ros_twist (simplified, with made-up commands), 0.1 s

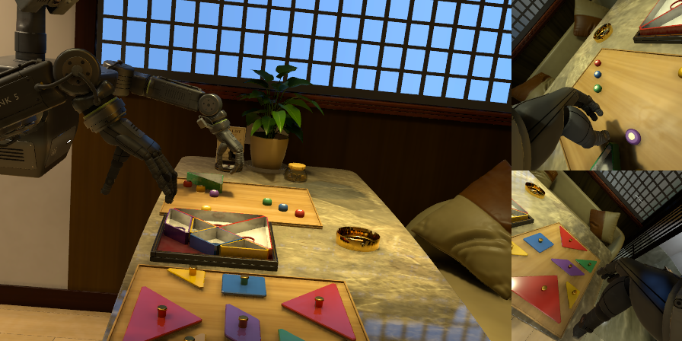R 365 -440 263, 0 0 -100, 100 0 0, 81, tips 13 -10 103, 18 89 104, 3 90 105, -11 90 102, -24 88 86. L 496 471 94, -12 3 -99, -96 26 13, 25, tips 12 -20 105, 20 -58 105, 5 -58 105, -8 -34 55, -19 -34 49. Base. Camera 504 -1380 539, 4 97 -23, 99 -2 10

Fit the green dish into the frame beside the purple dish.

right_twist: {linear: {x: 0.000, y: 0.000, z: 0.000}, angular: {x: 0.00, y: 0.00, z: 0.00}}
right_gripper: {position: 0.081}
right_thumb: {thumb_x: 0.000, thumb_y: 0.000, thumb_z: 0.000}
right_index: {index_x: 0.000, index_y: 0.000, index_z: 0.000}
right_middle: {middle_x: 0.000, middle_y: 0.000, middle_z: 0.000}
right_ring: {ring_x: 0.000, ring_y: 0.000, ring_z: 0.000}
right_little: {little_x: 0.000, little_y: 0.000, little_z: 0.000}
left_twist: {linear: {x: -0.020, y: 0.204, z: -0.039}, angular: {x: -0.03, y: 0.07, z: 0.50}}
left_gripper: {position: 0.025}
left_thumb: {thumb_x: 0.000, thumb_y: 0.000, thumb_z: 0.000}
left_index: {index_x: 0.000, index_y: 0.000, index_z: 0.000}
left_middle: {middle_x: 0.000, middle_y: 0.000, middle_z: 0.000}
left_ring: {ring_x: 0.000, ring_y: 0.000, ring_z: 0.000}
left_little: {little_x: 0.000, little_y: 0.000, little_z: 0.000}
cmd_vel: {linear: {x: 0.000, y: 0.000}, angular: {z: 0.00}}
